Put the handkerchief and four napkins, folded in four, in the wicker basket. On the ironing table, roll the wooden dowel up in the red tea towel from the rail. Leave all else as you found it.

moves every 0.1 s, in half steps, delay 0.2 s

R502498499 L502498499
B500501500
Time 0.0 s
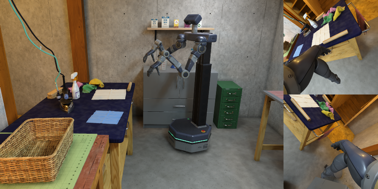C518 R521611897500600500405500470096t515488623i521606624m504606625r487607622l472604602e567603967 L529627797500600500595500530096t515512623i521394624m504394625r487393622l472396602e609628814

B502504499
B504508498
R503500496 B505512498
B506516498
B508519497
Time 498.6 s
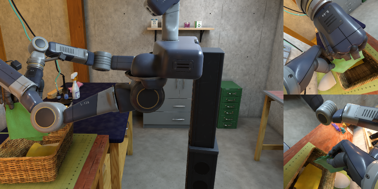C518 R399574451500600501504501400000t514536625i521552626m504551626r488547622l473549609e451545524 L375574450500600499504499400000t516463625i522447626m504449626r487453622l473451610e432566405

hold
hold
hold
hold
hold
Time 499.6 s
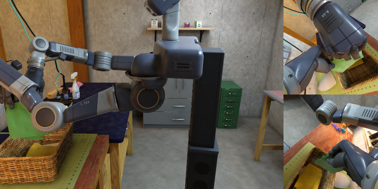C518 R400574451500600501504501400000t514536625i521552626m504550626r488547622l473549609e451545524 L375574450500600499504499400000t516463625i522447626m504449626r487453622l473451610e432566405

hold
hold
hold
hold
hold
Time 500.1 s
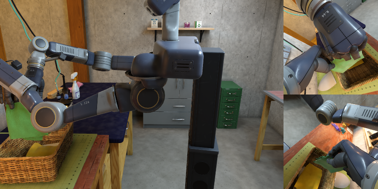C518 R400574451500600501504501400000t514536625i521552626m504550626r488547622l473549609e451545524 L375574450500600499504499400000t516463625i522447626m504449626r487453622l473451610e432566405

hold
hold
hold
hold
hold
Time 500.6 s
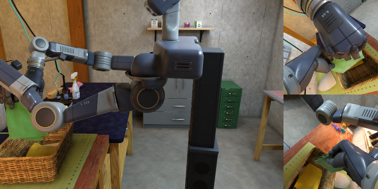C518 R400574451500600501504501400000t514536625i521552626m504550626r488547622l473549609e451545524 L375574450500600499504499400000t516463625i522447626m504449626r487453622l473451610e432566405

R504504500 L503504501
R505534502 L504534500
R505566502 L505564502
R504574503 L504574503
R504570503 L503570501
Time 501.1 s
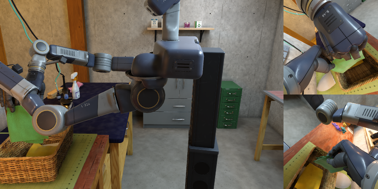C518 R400579451500600501504501400000t514536625i521552626m504551626r488547622l473549609e451547525 L376579450500600499504499400000t516463625i522447626m504449626r487453622l473451610e432568405

R505566502e504534507 L504564500
R505560502e502526504 L505560502
R505552502 L505554502
R505548502 L504548500
R504544503 L503542501
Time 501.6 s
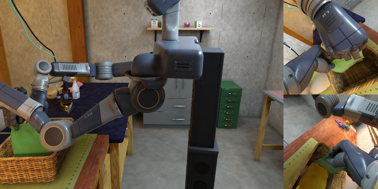C518 R400599451500600501504501400000t514536625i521552626m504551626r488547622l473549609e452559528 L376600450500600499504499400000t516463625i522447626m504449626r487453622l473451610e438583404

R502538504 L504538503
R504532507 L502532508
R504528512 L502526513
R502522517 L503522519
R502520521 L503520521
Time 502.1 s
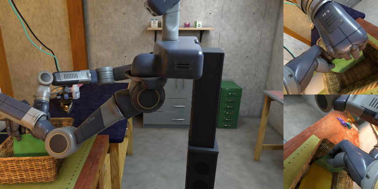C518 R400609452500600501504501400000t514536625i521552626m504551626r488547622l473549609e453564528 L376609451500600499504499400000t516463625i522447626m504449626r487453622l473451610e440587404

R503520523498500501500 L503520523498500501500
R503520525 L502520526
R503520528497500499500e508512516 L502520526496500502500
R503520528497500499500e505508515 L502520526
R501520529497500499500 L503520528497500499500
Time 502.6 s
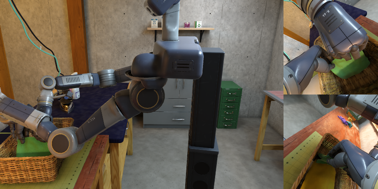C518 R400616459500600499504499400000t514536625i521552626m504551626r488547622l473549609e455569533 L375616457500600497504497400000t516463625i522447626m504449626r487453622l473451610e441589408

R501520529 L502520530497500499500
R502520530496500502500 L502518530498500501500
R502518530 L502516530498500501500
R502518530497500499500 L502516530496500502500
R502516530497500499500 L501516529
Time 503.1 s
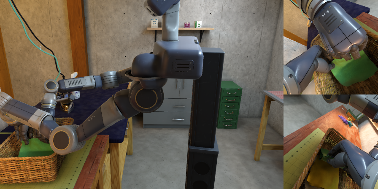C518 R399622467500600497504497400000t514536625i521552626m504551626r488547622l473549609e458573538 L375622466500600495504495400000t516463625i522447626m504449626r487453622l473451610e441589413

R502516530497500499500 L503518528497500499500
R503518528497500499500 L501516529497500499500
R502518530496500500500 L502514530496500502500
R502516530 L503516530496500502500
R503514530498500501500e505504511 L503516528497500499500
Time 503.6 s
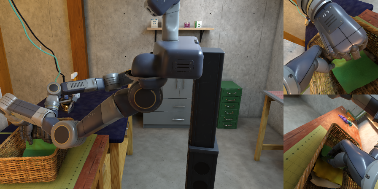C518 R399627475500600493504493400000t514536625i521552626m504551626r488547622l473549609e461577542 L374627474500600491504491400000t516463625i522447626m504449626r487453622l473451610e440587419

R501514529498500501500e507502510 L501514529497500499500
R501514529496500500500e505506506 L501512529496500502500
R501514529 L503512528496500502500
R502508517 L503508516
hold
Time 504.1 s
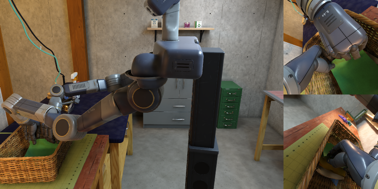C518 R399632483500600490504490401000t514536625i521552626m504551626r488547622l473549609e463579546 L374632482500599488504488401000t516463625i522447626m504449626r487453622l473451610e439584425

L504498498
hold
hold
hold
hold
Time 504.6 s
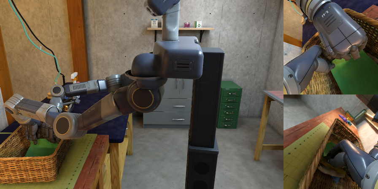C518 R399632484500600490504490401000t514536625i521552626m504551626r488547622l473549609e463579546 L374632482500599488504488401000t516463625i522447626m504449626r487453622l473451610e439584426

R502496499 L504496498
hold
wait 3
R504502500t503515495i499493498m501496498r499501500l499502500 L503502501t501485495i498508497m500504498r500498500l499499500
R504504503t502510497i499497498m501499498r499504500l499504500 L504504503t500491497i499504498m500501498r500495500l499496500
R504502507503500501500t501496499i500509500m500511499r500516501l499513501 L503500505502500499500t500505499i499491499m500489499r499486500l499488500
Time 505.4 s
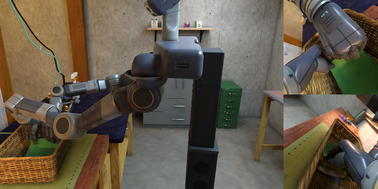C518 R398632483500600490504490401000t514536625i521552626m504551626r488548622l472549609e463579546 L374632482500599488504488401000t515463625i522447626m504449626r487453622l473451609e439584426

R503498510504500500500t501501499i500504499m500505499r500508500l499508500 L502498508504500500500t500500499i500496499m500495499r500492500l499492500
R502496513504500500500t501491500i500513500m500513500r501509499l501511500 L503496514507500501500t500510500i500488499m500487500r501491499l500489500
R501496515507500501500t501496500i500505500m500504500r500503499l501505499 L505496515507500501500t500505500i500495500m500495500r501495500
R503494514507500501500t500490500i500510500m500510500r500510500l501509500 L504494512504500500500t500510500i500490500m500490500r500489500l500490500
R503490510504500500500t500497500i500503500m500503500r500506501l500505500 L502492508504500500500t500504500i500497500m500497500r500494500l501494500
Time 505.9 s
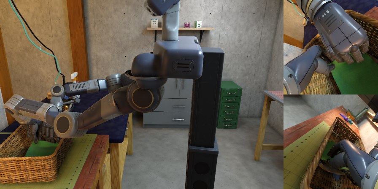C518 R398632487500600495505495400016t515532624i521563625m504563625r488560621l472563609e463578547 L374632486500600492504492400016t515469624i521437625m504437625r488440621l472437610e439584427

R502486504504500500500t500494500i500506500m500506500r500507500l500507500 L504486503505500502500t500506500i500495500m500495500r500493500l501493500
R502480499r500504500l500505500 L504480498504500500500i500497500m500497500r500496500
R503472496503500501500t500496500m500503500r500504500 L503472496504500500500
R503466496504500500500t500497500i500502500m500503500r500503500l500503500 L504464496t500503500i500497500m500498500r500498500l500498500
R504460498m500502500 L504460496502500499500
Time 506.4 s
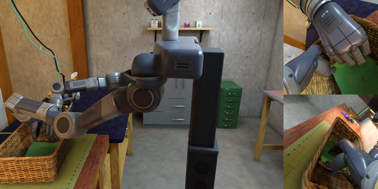C518 R398628488500600498504498400029t515525624i521569625m504569625r487570622l472572609e463576548 L374628487500600497504497400029t515475624i521431625m504431625r487430621l473428610e439584426

R504458496503500501500t500498500i500502500m500502500r500502500l500502500e492474502 L503458496502500499500m500498500r500498500l500498500
R504458494 L504458494503500501500
R503456492t500498500i500502500m500502500r500502500l500502500 L505456491t500502500i500498500m500498500r500498500l500498500
R504454485m500501500r500501500 L504454485e489484487
R504452480t500498500i500502500m500502500r500502500l500502500 L504452480t500502500m500498500r500498500l500498500
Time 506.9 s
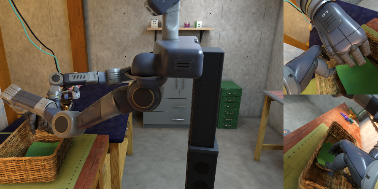C518 R398617487500600501504501400035t515522624i521572625m504572625r487572622l472574609e461570549 L374617486500600499504499400034t515478624i521429625m504428625r487428622l473426610e438582425

R504450476m500501500r500501500 L504450476
R505446473t500498500i500502500m500502500r500502500l500502500 L505446473t500502500i500498500m500498500r500498500l500498500
R504444471m500501500e486466485 L506442471r500499500
R506446471 L506446471
R504466480 L505466482
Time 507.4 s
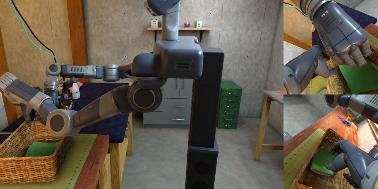C518 R399602480500600501505501400040t515520624i521574625m504574625r487575622l472577609e458563546 L374602479500600499504499400039t515480624i521426625m504426625r487425622l473423610e435578420

hold
hold
hold
hold
hold
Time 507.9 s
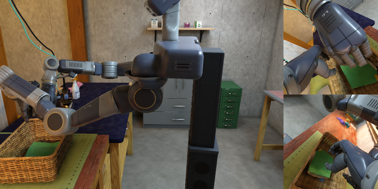C518 R399598478500600501504501400040t515520624i521575625m504574625r487575622l472577609e457560545 L374598477500600499504499400040t515481624i521425625m504425625r487425622l473423610e435577419

R510498524497516504500 L504498498
R515498548496530504500
R518498560494534505500
R518498558495534507500e549516567 L504498503500498500500
R517500556495534507500e551512562 L504498500503490496500
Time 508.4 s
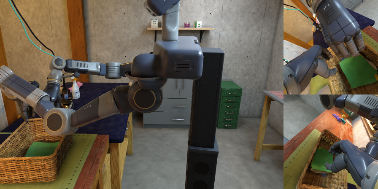C518 R401598486497600498486498401040t515520624i521575625m504574625r487575622l472577609e464564557 L374598476500600499504499400040t515481624i521425625m504425625r487425622l473423610e435577419

R518500554494534505500 L504498496508484494500
R517500552494534505500 L508500494510480493500
R517498552496534504500 L511498495508478494500
R518498554496534504500 L515500495507480492500
R516500555495534507500e556510537 L518500496510480493500
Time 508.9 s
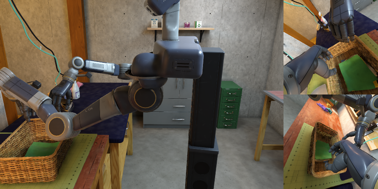C518 R404598500490599495458491410040t515520624i521575625m504574625r487575622l472577609e477568570 L376598476504600504517504402040t515481624i521425625m504425625r487425622l473423610e436580417

R515500553495534507500 L521498497510480493500
R517498552496534506500 L524498495508480494500
R517498552496534504500 L528500493507480492500
R515500553496534504500 L530500492509480491500
R515500553496534506500e551510517 L532498493510480493500
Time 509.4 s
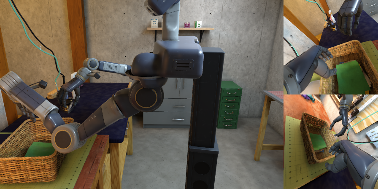C518 R408598517482598494429483432040t515520624i521575625m504574625r487575622l472577609e496572581 L382598476510598515538510408040t515481624i521425625m504425625r487425622l473423610e442591414

R517500552495534507500e552510515 L534498492510480493500
R518500554494534505500 L539500492507480492500
R517498552496534504500 L543500492507480492500
R517498552496534506500 L545500491510480493500
R517500552496534506500 L547500490510480493500
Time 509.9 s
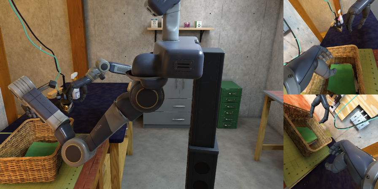C518 R412598533475597497412476460040t515520624i521575625m504574625r487575622l472577609e511577585 L392598475513596525557514419040t515481624i521425625m504425625r487425622l473423610e451602411

R514500551496534504500 L548500490507480492500e538530490
R514500551496534504500 L551500490507480492500e538530490
R517500552495534507500 L554500491509480491500
R517498552495534507500 L556500490509480491500
R515498553496534506500e523520489 L559500489508480494500
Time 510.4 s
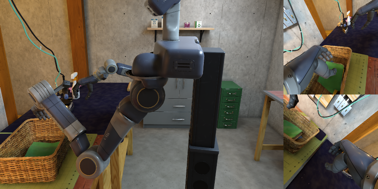C518 R416598548469595501405469492040t515520624i521575625m504574625r487575622l472577609e523584583 L405598473513592537573516433040t515481624i521425625m504425625r487425622l473423610e462612410

R514498547496532504500e518516491 L557500490508482494500
R509498527497520504500 L535500494504490496500
R504500507
hold
hold
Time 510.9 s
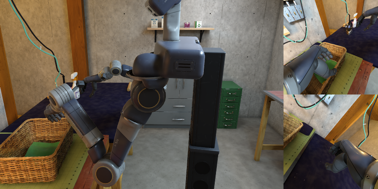C518 R418598558466594505407465514040t515520624i521575625m504574625r487575622l472577609e528588581 L416598471512589543582516444040t515481624i521425625m504425625r487425622l473423610e472617410

hold
R504496498
L504498496
hold
hold
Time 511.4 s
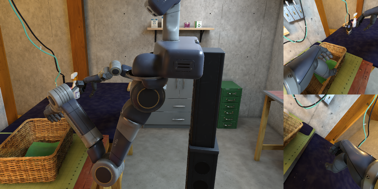C518 R418598558466594505407465514040t515520624i521575625m504574625r487575622l472577609e528588581 L416598471512590543581516444040t515481624i521425625m504425625r487425622l473423610e472617410

hold
B500498501
B499492502
B498482503
B496472505
B495464507
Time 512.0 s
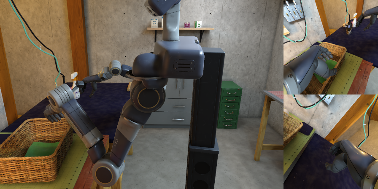C518 R418598559466594505407465514040t515520624i521575625m504574625r487575622l472577609e528588584 L416598472512589543582516444040t515481624i521425625m504425625r487425622l473423610e474617413

B495457509
B494451510
B493447511
B493443511
B493440512
